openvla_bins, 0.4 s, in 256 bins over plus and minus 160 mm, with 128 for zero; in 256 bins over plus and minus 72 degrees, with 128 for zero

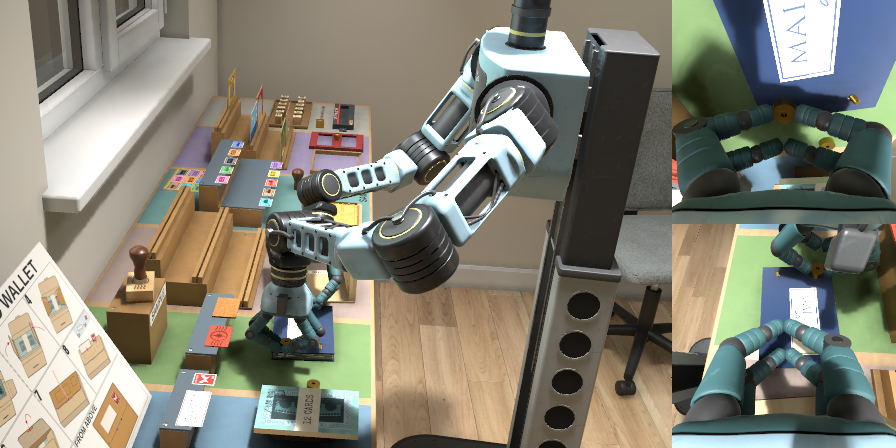R -37 140 1464, -2 94 -34, -100 -4 -4, 0, tips 18 -6 130, 19 7 130, -19 8 130, -19 -5 130. L -90 224 1351, -8 96 26, 99 12 -12, 15, tips 19 16 108, 19 -15 108, -19 -8 105, -19 8 105. Base. Camera 795, 6 -90 -42

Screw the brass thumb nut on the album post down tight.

128 128 128 128 128 128 0 128 128 128 128 128 128 128 128 128 128 128 128 118 123 137 124 207 165 1 128 128 128 128 127 129 128 127 128 128 129 128 128 128 128
